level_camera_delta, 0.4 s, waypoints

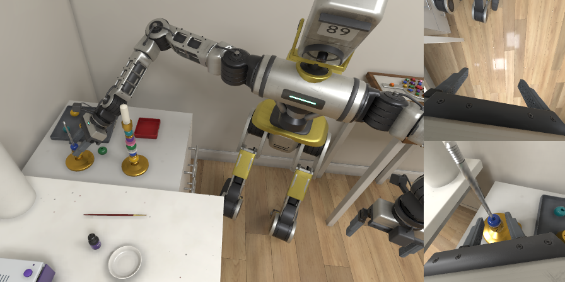R -410 744 628, -66 65 -38, -50 0 87, 46. L 438 601 269, 0 100 0, 92 0 -38, 110. Base. Camera 819, 6 73 68, 100 -8 0

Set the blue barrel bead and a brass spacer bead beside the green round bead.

R500497500500500500467 L500500500 B500500500
